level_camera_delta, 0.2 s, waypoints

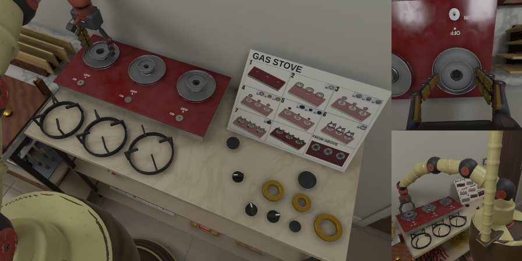R -386 825 848, 0 100 0, -92 0 39, 98. Base. Camera 1790, -1 87 50, 100 1 0

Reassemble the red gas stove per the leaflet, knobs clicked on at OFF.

R500500500500500500500 B500500500
